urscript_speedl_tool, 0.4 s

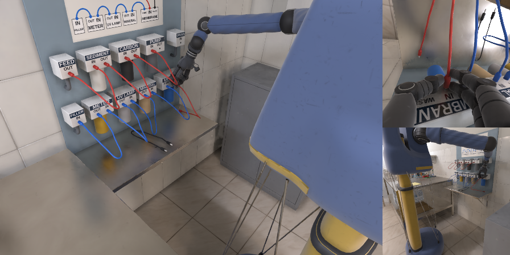R -55 658 1380, -41 91 -9, -57 -33 -75, 7, tips 0 -14 176, 15 14 178, -15 16 178. Base. Camera 1644, 3 57 82, 100 -4 0

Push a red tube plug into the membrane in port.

speedl(in_tool([0.000, 0.000, 0.000, 0.00, 0.00, 0.00]), a=5)
rq_move(219)
set_thumb([0.000, -0.059, 0.016])
set_index([0.000, 0.049, 0.010])
set_middle([0.000, 0.048, 0.012])
set_base([0.000, 0.000, 0.000])
